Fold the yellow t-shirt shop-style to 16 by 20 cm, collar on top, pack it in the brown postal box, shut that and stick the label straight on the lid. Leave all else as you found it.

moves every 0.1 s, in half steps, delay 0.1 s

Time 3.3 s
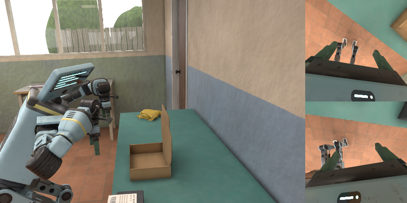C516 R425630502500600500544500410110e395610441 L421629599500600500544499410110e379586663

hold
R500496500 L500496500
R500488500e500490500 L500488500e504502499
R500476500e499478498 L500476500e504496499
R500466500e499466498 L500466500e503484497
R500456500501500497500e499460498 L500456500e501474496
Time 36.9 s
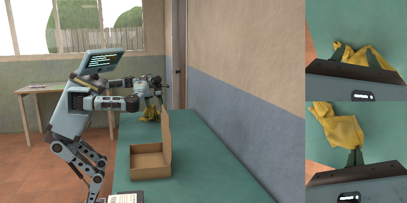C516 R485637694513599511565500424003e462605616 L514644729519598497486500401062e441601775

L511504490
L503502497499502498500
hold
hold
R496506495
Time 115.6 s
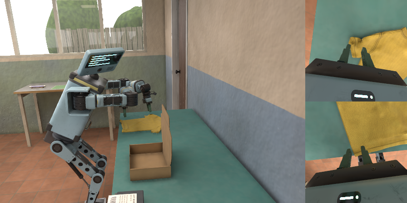C516 R433663717501600499521499402029e457605644 L486663745514599501531497405034e424608799

R497504499 L502504499
R496508499 L501508497
R495510498 L501512497
R493510498 L502512499
R494510500 L502510499
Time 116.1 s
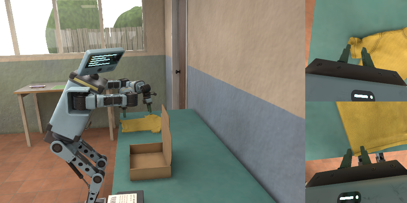C516 R432665717501600499521499402026e457606644 L486665745514599501531497405034e424609799

R494510500 L502508499
R495510498 L502510499
R495510498 L502510499
R496510499 L499510498
R496510499 L499512498
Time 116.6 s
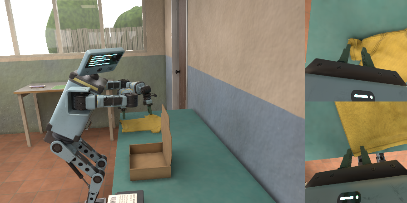C516 R430667716500600499521499402026e456607644 L487667745514599501531497405034e424610798

R497510499 L500512500
R497510499 L502510499
R497510499 L502510499
R496510499 L500512500
R498510501 L500510500
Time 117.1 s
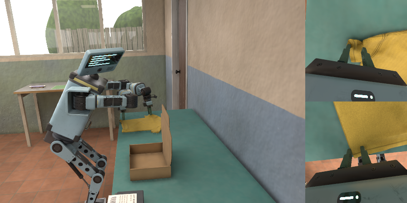C516 R429670716501600499521499402026e456609645 L487671744514599501531497405034e424612798

R500510500 L500510500500500500497
R500508500 L500510500
R500508500e500498500 L500508500
R500508500e500496500 L500508500
R500506500 L500508500
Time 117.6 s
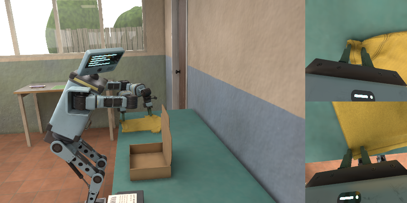C516 R429673716500600499521499402026e456610645 L487673744514599501531497405031e424612798

R500506500 L500508500
R500498500 L500500500
hold
hold
hold
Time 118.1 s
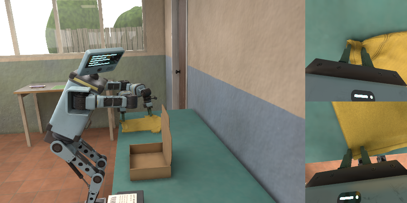C516 R429673716500600499521499402026e456610645 L487673744514599501531497405031e424612798

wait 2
R502502499 L500502500
R500504500 L500504500
R500506500500500500496 L500506500500500500496
R502506499 L501506497
R501506497500500500496 L501506496498500501495
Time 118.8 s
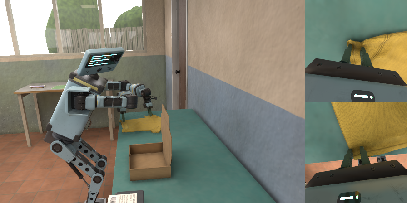C516 R429674716501600499521499402023e456610645 L487673744514599501531497405027e424613798

R503506497 L502506493
R502506495500500500496 L502506495500500500495
L502506495
R502506495500500500496 L501506496500500500495
L501506496
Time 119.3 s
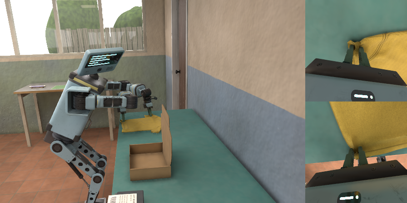C516 R429674715501600499521499402012e456610644 L487673743514599501531497405013e425613797

R502506495500500500497 L501508496500500500496
L502506493
R502506493500500500495 L502506493498500501495
R501506491 L502508493
R502506493 L501506496
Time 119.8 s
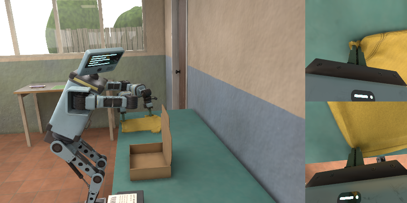C516 R430674714501600500521500402002e457610643 L487673742514599501531496405003e426613796

hold
hold
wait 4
R501504497501502502500 L501500497503500501500
R501500497503502503500 L501492496
R501496496507500502500 L502478493505500502500
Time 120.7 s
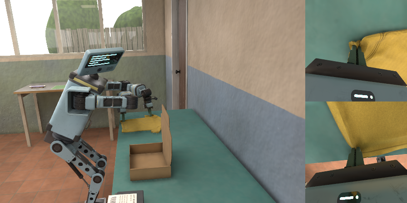C516 R430674714500600501520501402002e457610642 L487673741514599502531497405003e426613796

R501492496509500501500 L502468489509500501500
R500488494511500502500 L505466483511500500500
R502486493516500503500 L505468477511500502500
R504488492517500505500 L507470472512500504500
R503490490517500505500 L508472470511500502500
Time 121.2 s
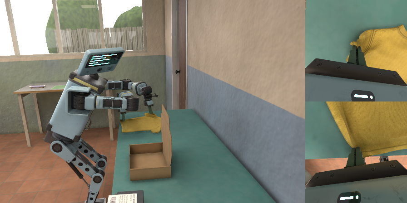C516 R430671712497599513520514403002e459611633 L489664736511599511531507405003e433608789

R503490490516500503500 L508476468511500502500
R503490490516500503500 L509480465513500502500
R502492489518500504500 L508484463514500504500
R502494489518500504500 L510486461514500504500
R502494489518500504500 L510490461513500502500
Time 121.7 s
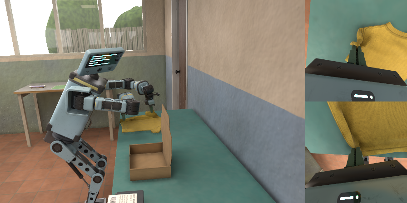C516 R431668709494595529520530407002e460615620 L491659726509597523531519407003e440604775

R502494489518500504500 L510492461513500502500
R502496489517500505500 L510494463511500502500
R502498489516500503500e495510455 L508498461511500502500e521482444
R504498488518500502500e494510453 L508504461514500504500e517476439
R502500487518500504500 L510504461513500502500e517484433
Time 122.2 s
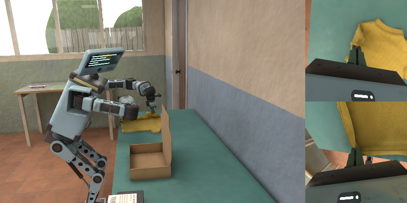C516 R431667706491590543519544412002e459618610 L493658716507594533530530409003e445601763

R502502487518500504500 L510508463511500502500
R503502490517500505500 L509512465511500502500
R503502490517500505500 L507518466514500504500
R503504490518500502500 L507520466513500502500
R503506490518500502500 L508524468511500502500
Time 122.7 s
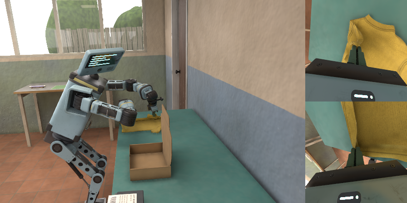C516 R432667703488581557516558421002e456623597 L496661706504589545529542414003e448601745

R501508491516500503500 L507530472511502502500
R502510493514500504500 L506532481511502502500
R501510496511500502500 L504530488509500501500
R501508497509500501500 L502526493506500500500
R500508500507500502500 L501518497504500501500
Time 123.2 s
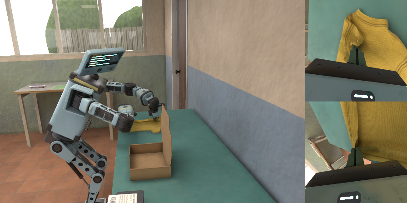C516 R432670701486573567515569429002e451629588 L497669700502585553528550418003e447606730

L500510500
hold
hold
hold
R501498496 L501498496
R501498491500500500520 L501498491500500500519
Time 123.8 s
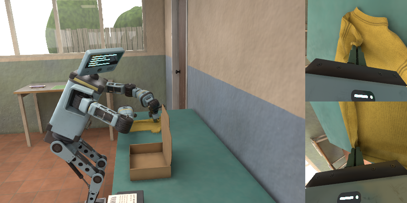C516 R432670701486571569514571431002e450630587 L497671700502584554528551419003e446608728

L502498493
hold
R500500500
L500500500
hold
hold
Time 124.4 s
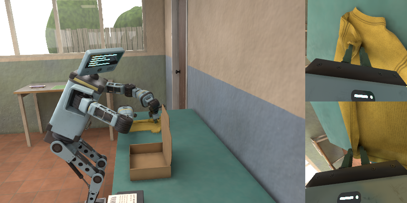C516 R433670700486571569514571431022e450630585 L497670699502584554528551419022e446608726

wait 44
R501500497 L499496498
R502496493 L501492496
R502488487 L500484489
R504480482 L499478485
R507474476e498472477 L500472481
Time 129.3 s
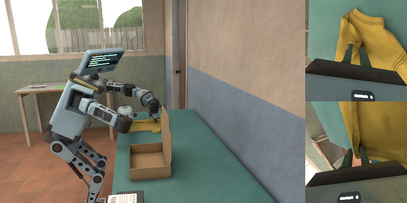C516 R433668698486571569514571431022e450629584 L497668697502584554528551419022e446607725

R504474475498500501503 L500470481500500500503
R503478480495500498500 L498476488497500499500
R505480485490500495505 L499484496494500500507
R509476484483500495500 L499482504489500500500
R510470480476500493506 L500478506487500498509
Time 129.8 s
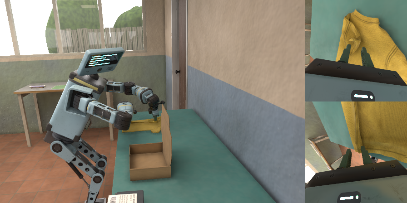C516 R435661692487575565516566427029e450622580 L497661694502586551528549417032e446603724

R512462473473502490500 L500474506484500497500
R513460470471502491506 L499472504482500498508
R519462464470502492500 L500470506482502498500
R527466455468502494505 L498470507483502500510
R535474443469504496500e501442496 L494470506481500500500
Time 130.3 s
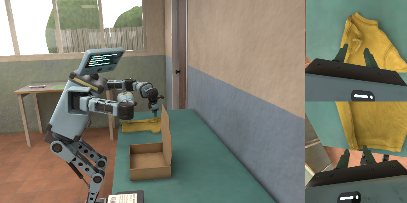C516 R440651682495591540519541411046e455604584 L497653696505593536528533410059e448597738

R544480432469506496506 L487468505481500500508
R548482426470506498500 L477468506483500500500e497480552
R552482425470506498505 L467470507485502501506e495474553
R552484425470508498500 L461474509486502503500e493480553
R553488428470508498500 L458476508489500504506e491488548
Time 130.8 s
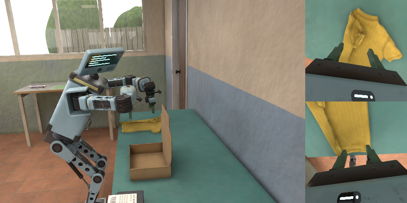C516 R452646664499599516514516402057e453595579 L491645698505597522527520406073e447593750

R566496441476508498500 L458474506489500504500
R576508457485510495500 L456476507489502504507
R579520472494510494500 L458478508491502503500
R583526484497510492503 L458476506491502503506
R585528489499510492500e504508505 L456476507489502504500
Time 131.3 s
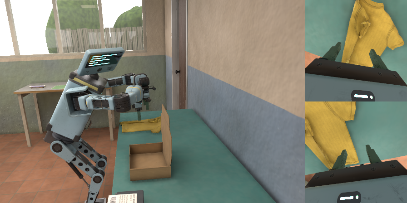C516 R471648651503600500506500400057e451593576 L479638700503599511526510404092e445590762

R583528490502508493500 L456476507489500504505
R578526492502508493500 L462478507491500503500
R569524491502508493500 L466480506491502503503
R555516493502506493500 L472484504492502503500
R537512498501504496500 L482490502496500501500
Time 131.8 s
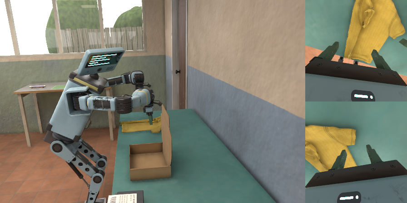C516 R493655648509600501497501400060e453597579 L468632702500600501524501403100e441590772

R519506500 L490496501498500501500
hold
L500500500
hold
R500500500500500500497 L499500498500500500495
R501502502 L494506489
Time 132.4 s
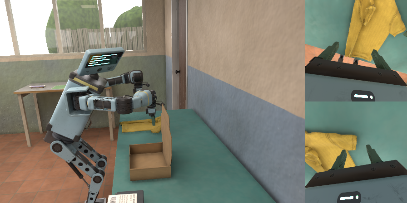C516 R496656648510599501497501400060e454597580 L467631702500600500524500403100e441590773

R503504503 L487512475500500500491
R503506503500502500500 L480520460
R504508505 L473526448500502500488
R505510507502504499500 L468532439
R505510507502504499485 L464534434500502500489
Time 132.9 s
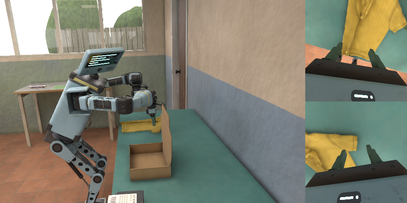C516 R497657649510599501496501400057e454598581 L461636692500600500523500403074e444592765

R505510507 L464534432
R505510509500502500495 L463534430500502500488
R505510509 L464534432
R506508506500504500494 L464536434498502501488e508510438
R506510506 L467544437
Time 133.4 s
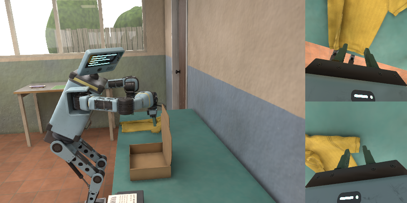C516 R498660651510599501493502400039e455600583 L452645675500600500522500402051e447596751

R505510509502502499496 L469550443500502500492
R505510509502502499500 L475556454
R505508507500502500500e503496508 L483554464500500500496
R504506505500502500500 L486544473
R503504503 L490530482
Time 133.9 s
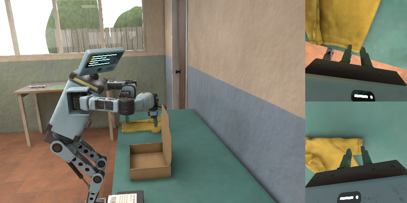C516 R499662653511599501491502400029e456600585 L445658660499600501521501402027e448602737

L495518491
R500500500500500500497
R500500500500500500497
hold
hold
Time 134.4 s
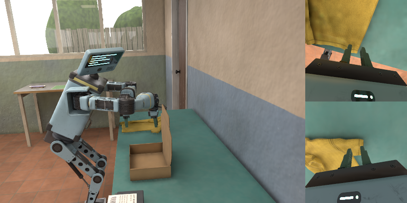C516 R500663654511599501490502401026e456600586 L443663658500600500521500402027e447604735

hold
R500502500 L500502500
R499506498 L497506499
R499510498 L496510499
R499510498 L496512499
R499510498 L497512499
R499510498 L497510499
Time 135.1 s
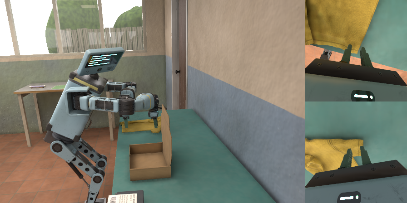C516 R500665653511599501490502401026e456601586 L442665658500600500521500402027e447605735

R499512498 L497510499
R499510496 L496512499
R499510496 L497512499
R499512498 L497510499
R500512500 L498510501
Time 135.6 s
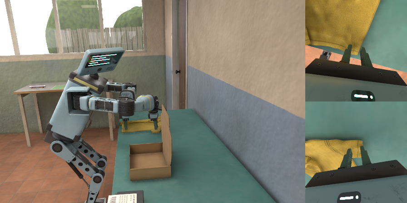C516 R499667653511599501490503401026e456603585 L442668658500600500521500402027e447607734

R500510500 L498510501
R500510500 L500512500
R499512498 L500512500
R499510498 L500510500
R500508500 L500508500
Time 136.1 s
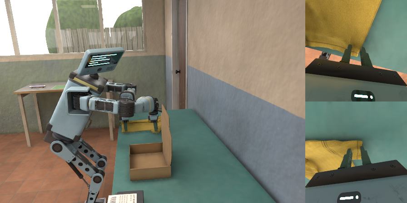C516 R499671652511599501490502401026e456605585 L441671658500600500521500402027e447609734

R500510500 L500508500
R500510500 L500510500
R500508500 L500508500
R500506500 L500506500
R500508500 L500506500
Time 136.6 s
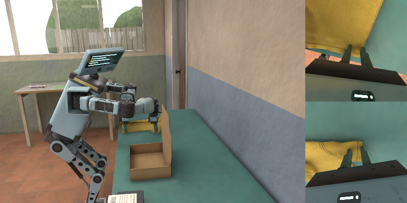C516 R499673652511599501490503401026e456606585 L441673658499600500521500402027e447610734

R500508500 L500508500
R500500500 L500500500
hold
hold
hold
